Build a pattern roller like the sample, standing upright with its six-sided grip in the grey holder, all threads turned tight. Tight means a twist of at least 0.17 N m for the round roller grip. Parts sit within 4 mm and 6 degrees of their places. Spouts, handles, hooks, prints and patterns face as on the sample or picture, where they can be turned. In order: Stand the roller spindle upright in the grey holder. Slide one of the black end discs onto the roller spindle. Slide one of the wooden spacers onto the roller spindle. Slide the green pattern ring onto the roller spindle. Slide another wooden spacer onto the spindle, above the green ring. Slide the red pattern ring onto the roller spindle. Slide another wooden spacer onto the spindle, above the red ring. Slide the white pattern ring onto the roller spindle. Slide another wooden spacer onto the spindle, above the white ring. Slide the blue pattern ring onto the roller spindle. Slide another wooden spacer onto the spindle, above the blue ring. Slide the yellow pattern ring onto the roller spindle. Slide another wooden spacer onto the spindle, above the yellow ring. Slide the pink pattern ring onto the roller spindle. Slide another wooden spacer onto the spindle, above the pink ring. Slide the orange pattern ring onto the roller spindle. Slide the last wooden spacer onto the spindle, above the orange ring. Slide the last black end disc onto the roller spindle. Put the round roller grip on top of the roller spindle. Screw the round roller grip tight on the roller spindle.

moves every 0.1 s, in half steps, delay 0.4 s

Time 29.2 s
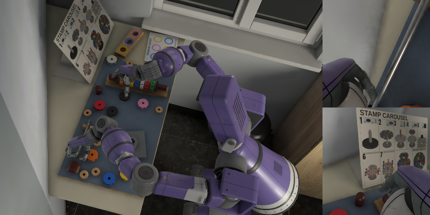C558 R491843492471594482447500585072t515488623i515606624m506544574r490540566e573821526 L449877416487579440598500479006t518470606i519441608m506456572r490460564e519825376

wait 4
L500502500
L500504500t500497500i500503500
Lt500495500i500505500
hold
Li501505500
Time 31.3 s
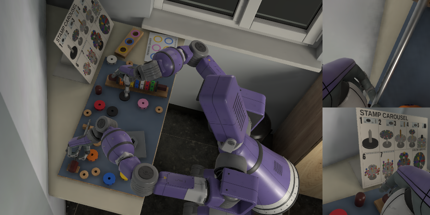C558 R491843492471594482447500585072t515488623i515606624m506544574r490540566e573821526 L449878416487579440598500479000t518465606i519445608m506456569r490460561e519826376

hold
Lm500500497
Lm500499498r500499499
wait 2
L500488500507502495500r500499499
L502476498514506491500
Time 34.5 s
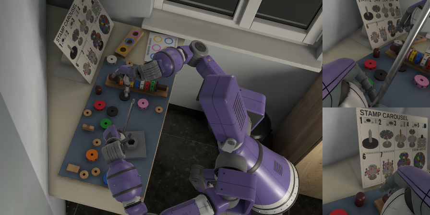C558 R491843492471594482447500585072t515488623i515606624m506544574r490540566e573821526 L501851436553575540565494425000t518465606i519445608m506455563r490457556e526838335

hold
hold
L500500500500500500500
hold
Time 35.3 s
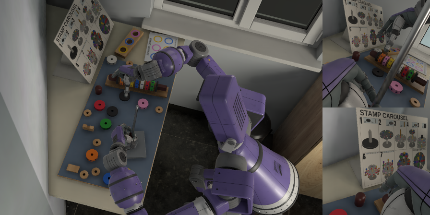C558 R491843492471594482447500585072t515488623i515606624m506544574r490540566e573821526 L509853439563562547560500420000t518465606i519445608m506455563r490457556e528845334

L498514500507500495500
L500512500
L502512500e501500496
L500512500
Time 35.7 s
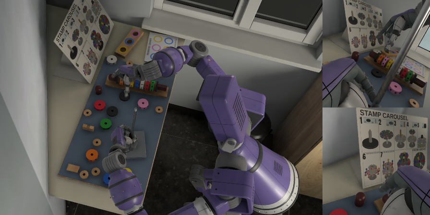C558 R491843492471594482447500585072t515488623i515606624m506544574r490540566e573821526 L508855439565557550560503420000t518465606i519445608m506455563r490457556e530849334

L500512500
L500510500
L502510500
L500512500
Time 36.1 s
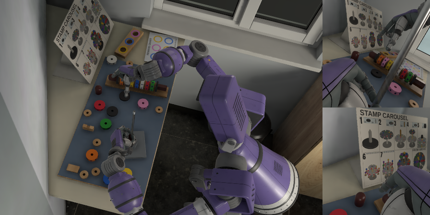C558 R491843492471594482447500585072t515488623i515606624m506544574r490540566e573821526 L508858439566555551560504420000t518465606i519445608m506455563r490457556e530850333

L500512500
L500512500
L500510500
L500510500
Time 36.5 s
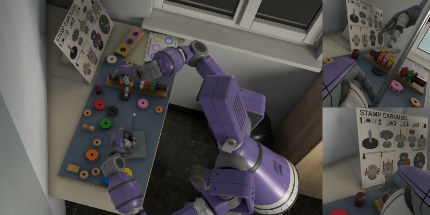C558 R491843492471594482447500585072t515488623i515606624m506544574r490540566e573821526 L508860439566555552560504420000t518465606i519445608m506455563r490457556e530851333

L500508500
hold
hold
R499512496t500502501i500498501 L500502500500506500500
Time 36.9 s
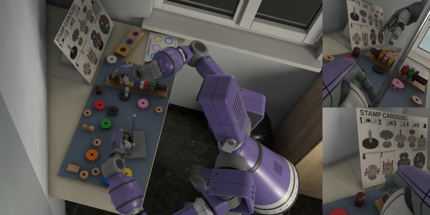C558 R491843492471594482447500585072t515488623i515606624m506544574r490540566e573821526 L508863439566555552560503420000t518465606i519445608m506455563r490457556e531852333

R496526491500498500500t500507501i500493501 L500502500500510500500
R489552483500496500500t500512501i500488501 L500502500500512500500
R487572477500494500500t500514501i500488500 L502502500500512500500t500496498i501505497
R484588470500492500500 Lt500499499i500502499
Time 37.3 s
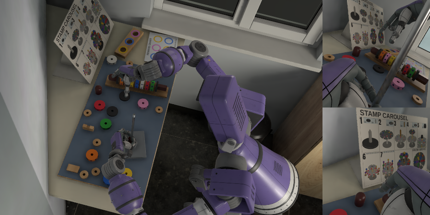C558 R491843492471594482447500585072t515488623i515605624m506544574r490540566e573822526 L508863439566555551560504420000t518465606i519445608m506455563r490457556e531853334

R482590470500492502500i500492490e491536494 L500502502t500501500i500499500
R484588470500494502500t500501497i500495492e490534492 Lt500501500
R485582474500494500500t500504493i499496492e488534489 L498502500t500502500i500498500
R488564479500496500500t500504493i500499496e490528490 L488498491t500503501i500497500
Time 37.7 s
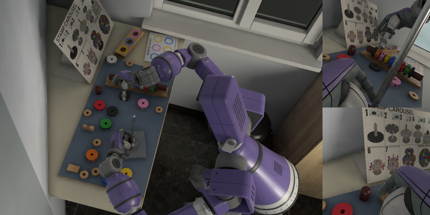C558 R489855488472594481444500583051t515502627i516591626m506544574r490540566e572828525 L508863439570555546553504415000t518465606i519445608m506455563r490457556e529853337

R491542486500496500500t500503493 L475490484498500502500t500506501i499492500m500500502r500501502
R497518493t500503495i500499500 L462482478494498507500t498510501i498488500m500501505r500501505
Rt500505499i500495499m500500499r500500499 L454482476489496514500t499502500i499497500m500500506r500503506
R500500500t499501498i499500499m501500500r501500500 L443494482483492521500t499504500i500496500m500500506r500502506
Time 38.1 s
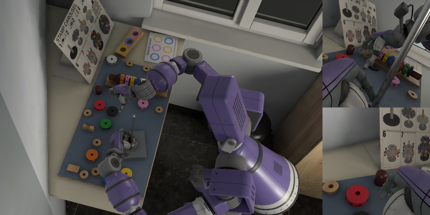C558 R486872482473594480440500580042t516507621i515584616m506544574r490540566e569835523 L508864439570555546553504415003t519467606i519443608m506455563r490457556e529853337

Rt500502500i500498500m501500500r500500499 L435508496480490526500t499507500i499493499m500500506r500501505
Rt500499497i500503500m500500501r500500501 L431522508478490528500t498509501i499490500r500500504
L432528514476490528500t499506500i499493500e481468533
L431532516475488529500m500500501
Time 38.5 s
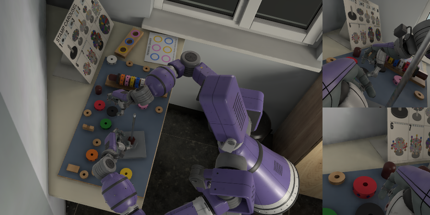C558 R485876481473594479439500580035t516512616i515580615m506544574r490540566e569836523 L500861434565562544554502416014t517474607i517434608m506456568r490459561e528848338

L433532516477488530500
L435534517477488530500
L439536516478490528500
L454530513483492521500
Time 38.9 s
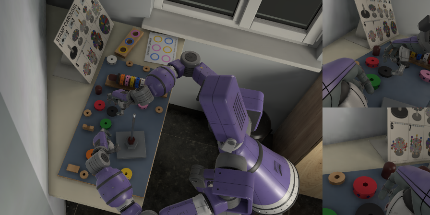C558 R485876481473594479439500580037t515511613i515583614m506544574r490540566e569836523 L485866435549579536560500420026t516482607i516425608m506456573r490460566e524842344

L470522508489494514500
L485512503494496509500
hold
L500500500
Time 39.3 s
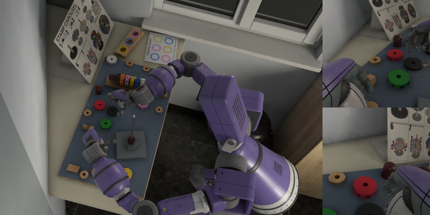C558 R485876481473594479439500580037t515511613i515583614m506544574r490540567e569836523 L471874438529592525566500425026t516482607i516425608m506456574r490460566e521840352

hold
hold
R495510495
R490518492
